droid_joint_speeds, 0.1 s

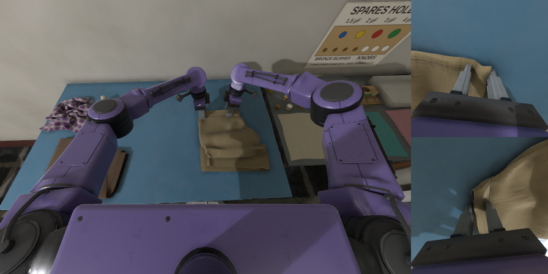R joints 93 18 60 60 -38 -79 -36, 590 -118 817, -12 13 -98, -99 -3 12, 29. L joints 78 8 86 54 -60 -93 -15, 577 16 816, -10 -11 -99, 99 3 -10, 35. Torso joints 736. Base. Head 0 62. Camera 113 0 1433, 47 0 -88, 0 -100 0

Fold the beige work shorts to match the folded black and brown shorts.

[0.00, 0.00, 0.00, -0.01, 0.00, 0.00, -0.01, 0.70, 0.02, 0.03, -0.01, 0.07, -0.05, 0.05, 0.02, 0.59, 0.000, 0.000, 0.000, 0.00, 0.00, 0.00]
